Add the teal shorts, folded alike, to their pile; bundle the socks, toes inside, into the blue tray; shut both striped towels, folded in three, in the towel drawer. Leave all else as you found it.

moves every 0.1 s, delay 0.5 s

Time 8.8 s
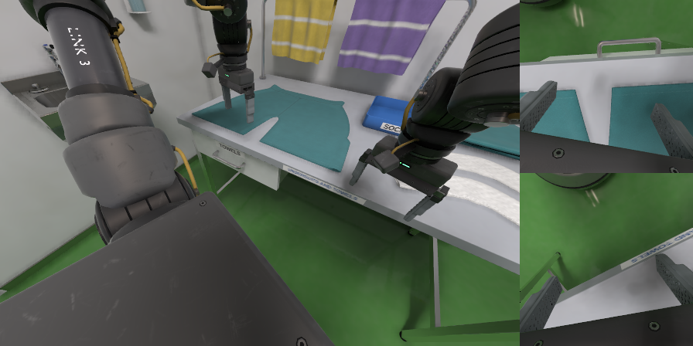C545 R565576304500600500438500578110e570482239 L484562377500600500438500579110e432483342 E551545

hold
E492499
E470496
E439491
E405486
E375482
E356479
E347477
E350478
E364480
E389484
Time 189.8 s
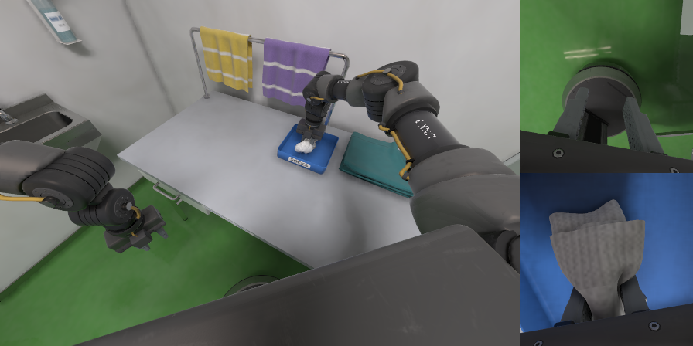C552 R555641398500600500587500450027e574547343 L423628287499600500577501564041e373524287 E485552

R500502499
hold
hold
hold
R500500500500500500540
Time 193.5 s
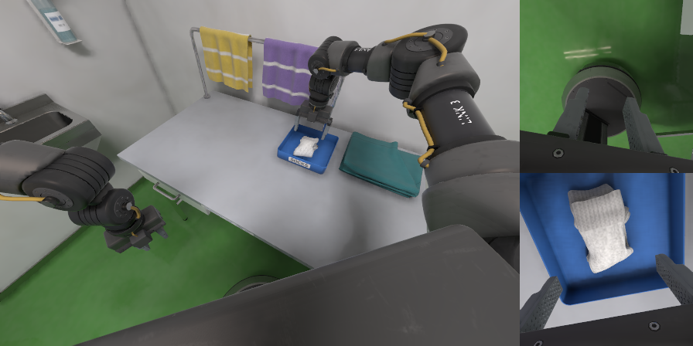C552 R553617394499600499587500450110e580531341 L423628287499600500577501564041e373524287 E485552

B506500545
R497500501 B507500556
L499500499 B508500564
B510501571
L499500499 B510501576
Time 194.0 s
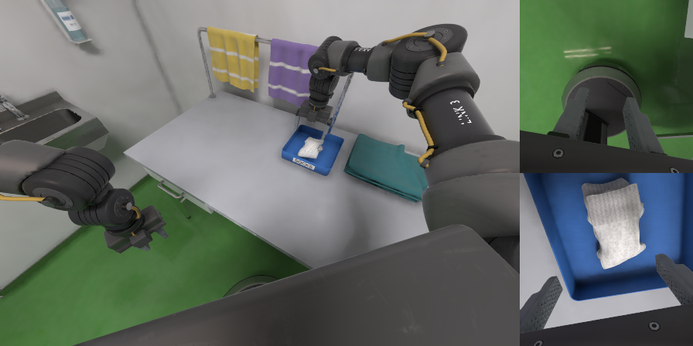C552 R553617394499600500587500450110e579531341 L423628287499600500577501564041e373524287 E485552

R498500500 B511501579
L499500499 B511501581
B511501580
B510501579
B510501575
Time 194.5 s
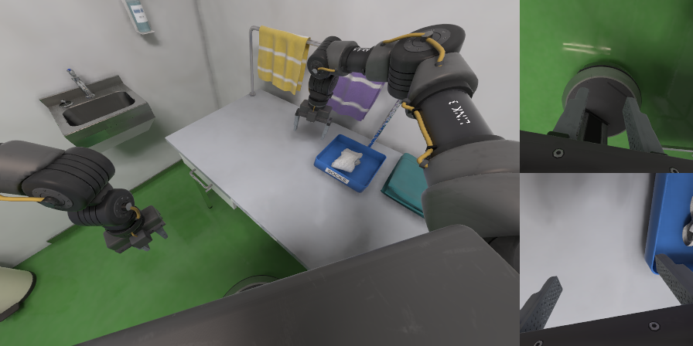C552 R553617394499600499587500450110e579531341 L423628287499600500577501564041e373524287 E485552

B509501570
B508501562
B507501553
R502499499 B506500544
L501500500 B504500533
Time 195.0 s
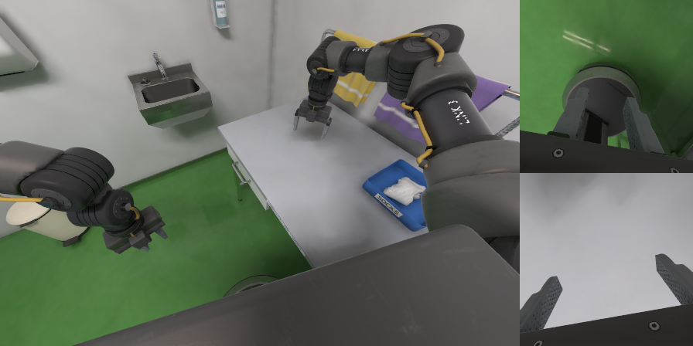C552 R552617394500600499587500450110e582531338 L423628287499600500577501564041e375524290 E485552

R503500500 B503500521
L502499500 B502500510
R503500499 L502499501 B504500502
B511500499
B521500499
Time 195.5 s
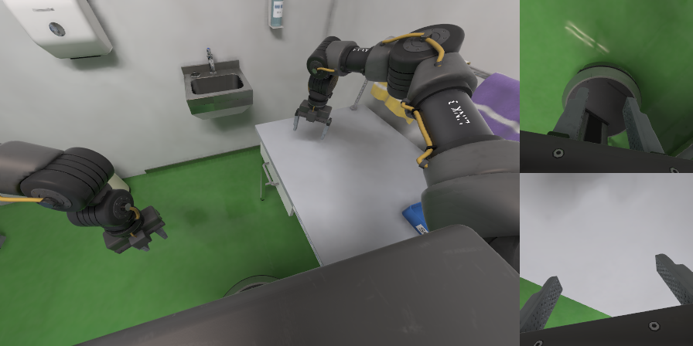C552 R553617394500600499587500450110e579531341 L423628287500600500577500564041e373524287 E485552

B531500499
B540500499
B548500499
B554500499
B560500499
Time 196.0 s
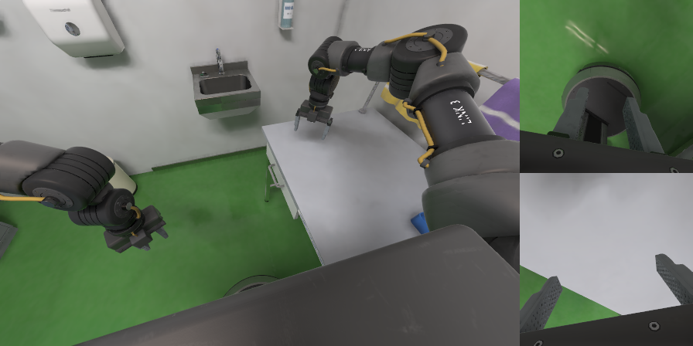C552 R553617394499600500587501450110e579531342 L423627288499600500577500564041e373524289 E485552

B564500499
B569500499
B572500500
B573500500
B572500500
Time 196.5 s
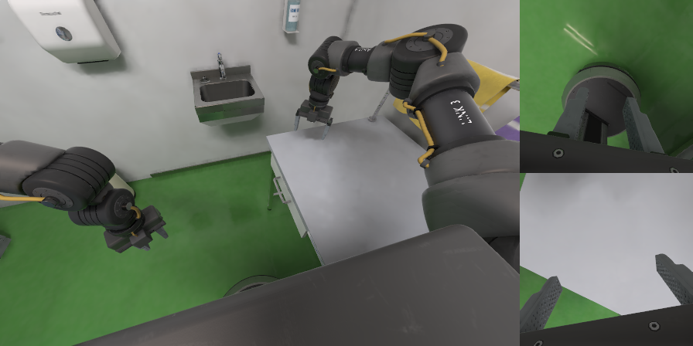C552 R553617394499600500587500450110e580531338 L423628288499600500577501564041e374524285 E485552

B570500499
B567500500
B564500500
R500500500 B558500500
B552500499
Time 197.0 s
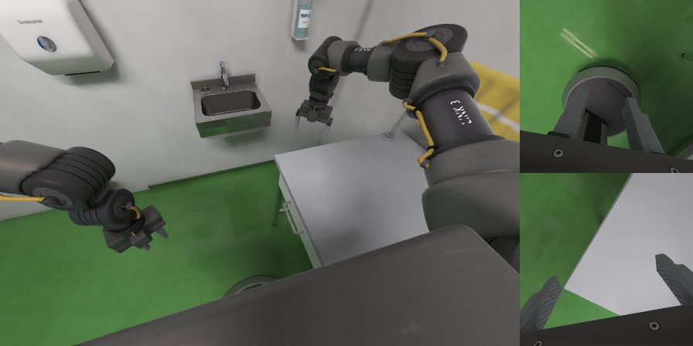C552 R553617394500600499587500450110e580531340 L423628287499600500577501564041e373524287 E485552

B544500500
B537500500
B528500500
B519500500
B509500500
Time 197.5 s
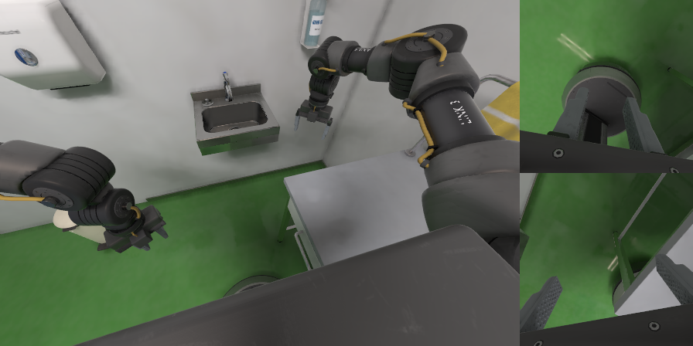C552 R553617394500600499587500450110e580531338 L424628287499600500577501564041e374524284 E485552

B503500498
B500500493
B500500485
B501500477
R502501501 B503500470
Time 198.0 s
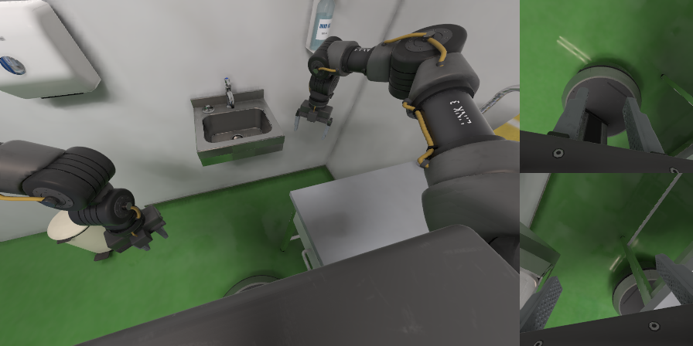C552 R553617393500600499587500450110e580531340 L424628287499600499577501564041e374524286 E485552

L501500501 B503500463
B503500456
B503500450
B504500444
R501500500 B504500438
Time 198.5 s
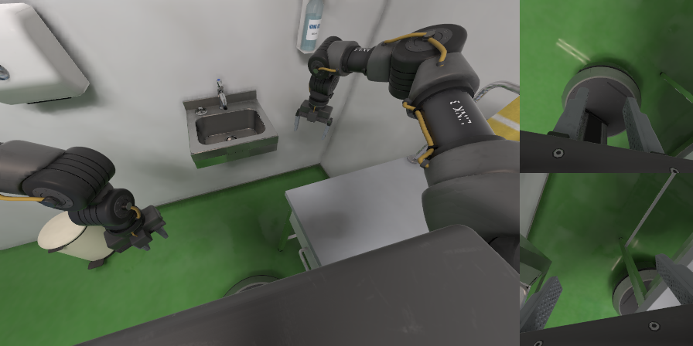C552 R553617394500600499587500450110e580531341 L424628287499600500577500564041e374524287 E485552

L501500501 B505500433
B505500428
R501500499 B505500425
R501500499 B505500420
B506500418
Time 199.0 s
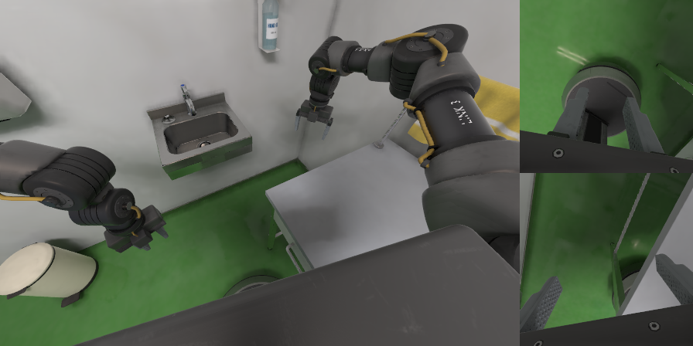C552 R554617394500600499587500450110e580531341 L424628288499600500577500564041e374524287 E485552

B507499415
B507500414
B506499412
B506499412
R501499499 B506499412
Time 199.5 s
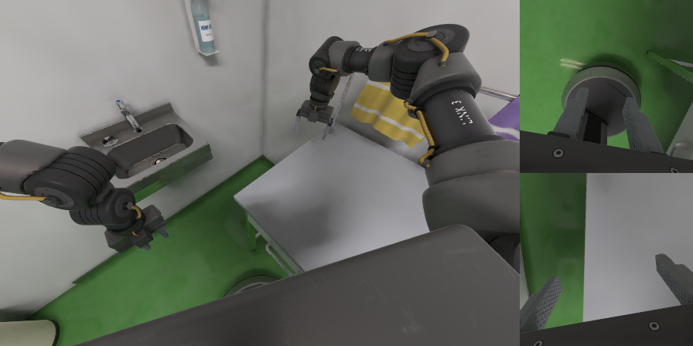C552 R554617394500600499587500450110e577531343 L424628288499600500577501564041e372524283 E485552

B506499414
B506499415
B506499416
B506499421
B505499423
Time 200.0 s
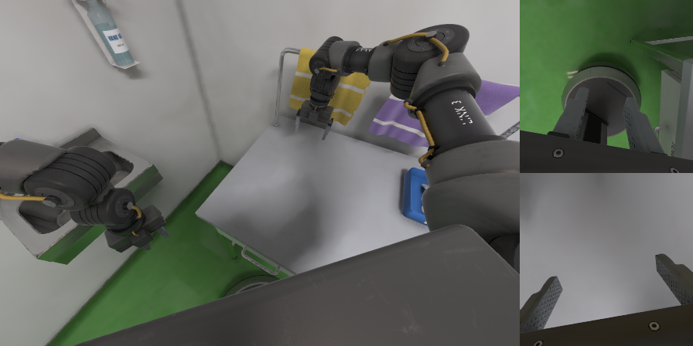C552 R554617394499600499587500450110e576531343 L424628288499600500577501564041e372524283 E485552

B505500428
R499499499 B505500433
B505500437
B504500442
B503500448
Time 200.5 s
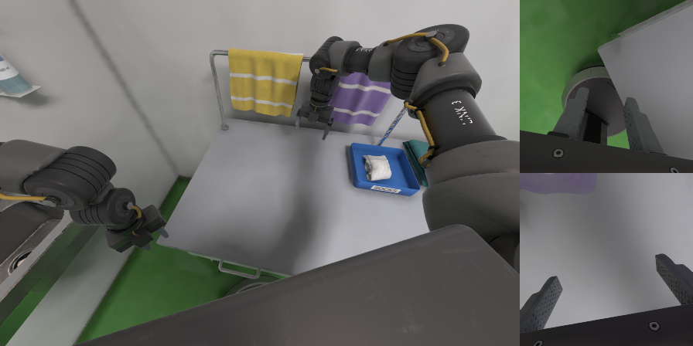C552 R554617394499600499587500450110e580531340 L424628288499600500577501564041e374524287 E485552

R499499500 B503500455
L499500499 B503500461
L499500499 B502500469
R499500500500500499500 B501500476
B501500484
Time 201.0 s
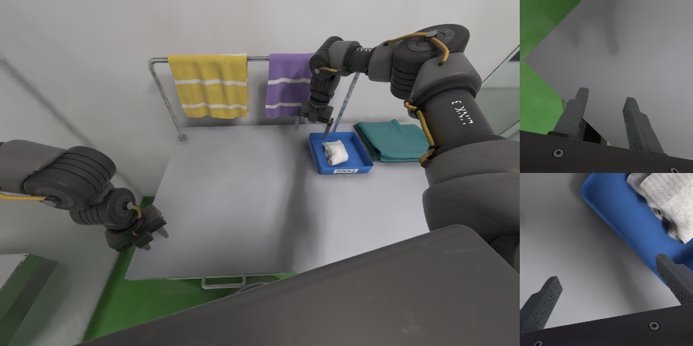C552 R554617393499600499587500450110e580531340 L424628288499600500577501564041e374524287 E485552

R498500500 L499500499 B501500490
hold
R499500500
hold
hold
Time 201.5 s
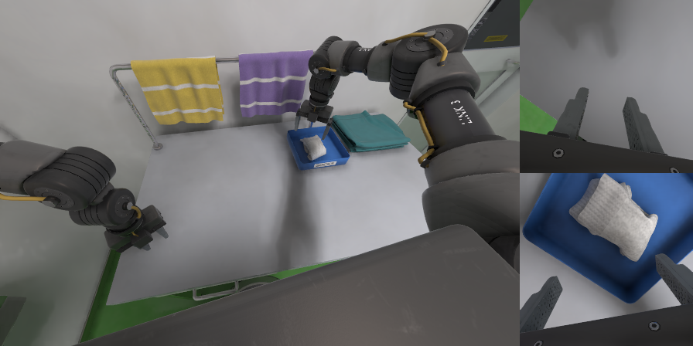C552 R553617394500600499587500450110e579531341 L424628288499600500577501564041e373524286 E485552

hold
hold
hold
hold
E513495
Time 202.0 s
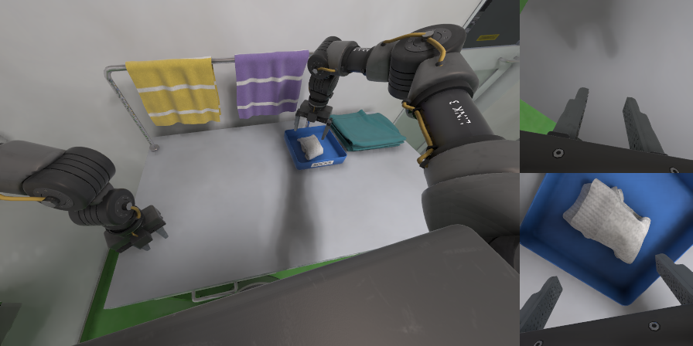C552 R553617394500600499587500450110e579531341 L423628288499600500577501564041e373524287 E485552

E536488
E557481
E561480
E543486
hold
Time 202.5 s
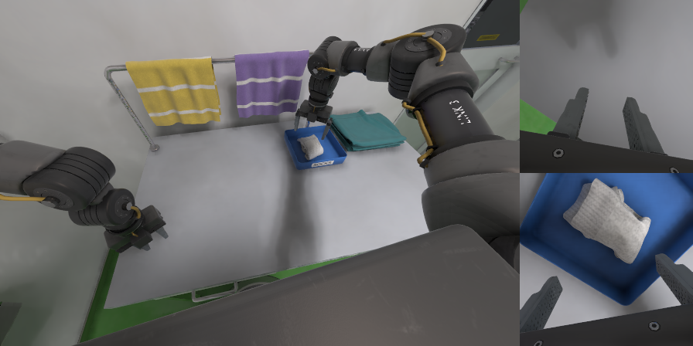C552 R553617394500600499587500450110e579531341 L424628288499600500577501564041e373524287 E485552

hold
hold
hold
hold
hold
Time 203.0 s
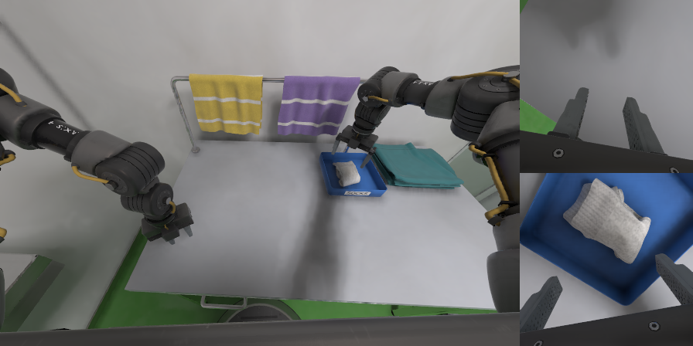C547 R591619374500600499572500431110e604533317 L440630302499600500590501543041e391526314 E499547

R495498499503497499500 L497498506502503501500
R489497498505494498495 L494496514505506501500
R482496497508491496500 L491494523509509502500
R478495497511488495496 L489493528511511503500
R475494497513487495500 L488492532512513504500
R475493497512487495496 L489491532512513504503
R474494497512487495500 L489491532512513503500
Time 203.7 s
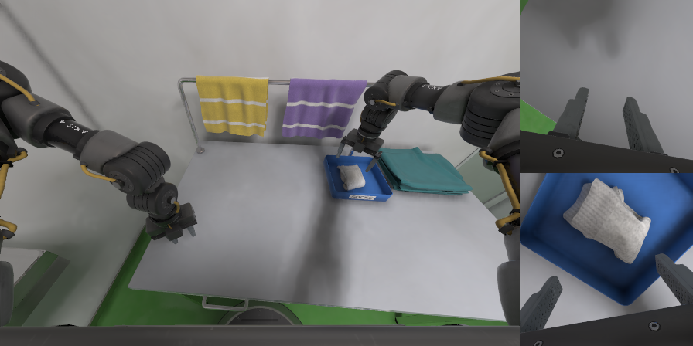C547 R593619373501600501572500430110e606533314 L441630304499600501591501541041e392526316 E500547

R474494498512486495497 L489492532512513503500e487497492
R475494499512486495500 L488492532512513503500
R476494501512487495497 L489491532512513504503
R476495502512487495500 L490492531512513503500
R476495502512487495496 L491492532512513503500
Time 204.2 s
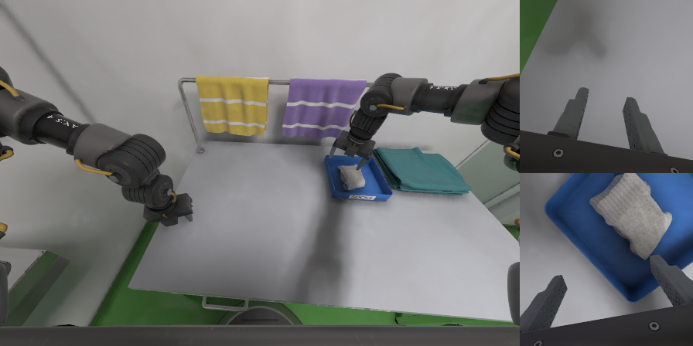C547 R583616371507598519584505446098e611529311 L436626317496598518597499523044e389524313 E500547

R476495503512487495500 L490492531512513503500
R476495505513487495497e491498504 L490491531512513503500
R478496507513486495500e492499504 L491492531513513503500
R478496508513486496497 L492492531512513502503
R478497509512487499500 L492492530512512498500
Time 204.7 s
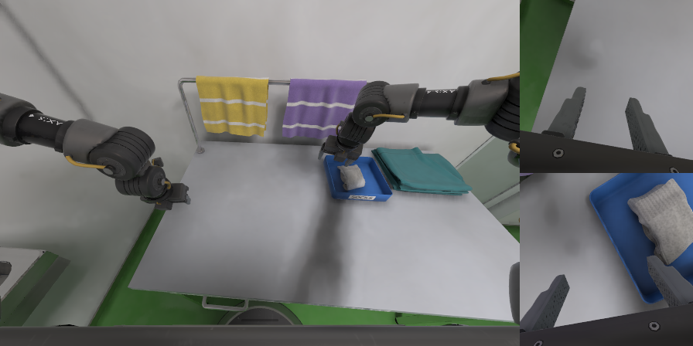C547 R571614372509591540594505467092e610527311 L431622333498593538600502501047e381525309 E500547

R478497509513487502496 L492491530512511494504
R478496509513487504500 L490491529513511491500
R478496508513487505497 L489490529513511491500e467524460
R479496509513487505500 L488489529513511491500
R480496509513487505496 L489489529513511490500
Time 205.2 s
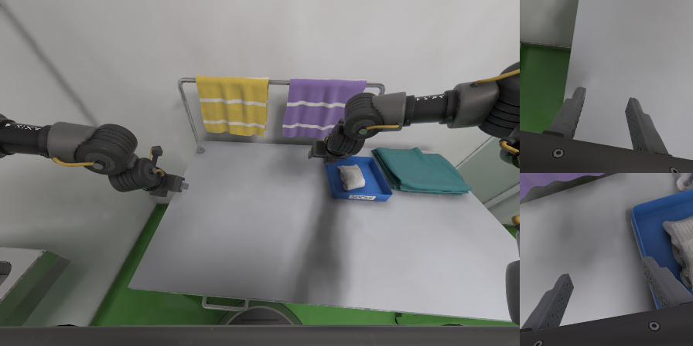C547 R558611375504579561600501492082e607528313 L427618350505582556597509478050e367533299 E500547

R480496509513487505500 L489489528513511490500
R480496508513487505497 L489489528512511490503
R479495508514486505500e514525493 L489489528512511491500
R479495508514486505496e510525495 L491490528513511491500
R479495508514487505500e505526498 L493490527513511490500
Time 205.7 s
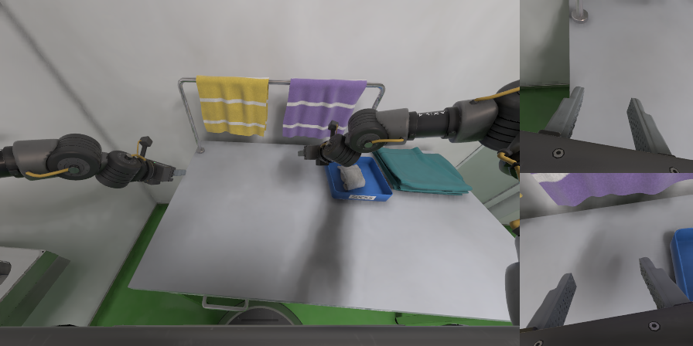C547 R549610379487565574599506512075e613534311 L422614363524569568593503464051e355542286 E500547

R478495508513487505497e501526500 L494490528513511490500
R476496509514486505500e497525502 L496491527512511491500e504510505
R475495509514486506497 L499492528512511491500e513516520
R474496509514486506500 L503493528512510491500
R473496510513487505500 L506495529512510491500
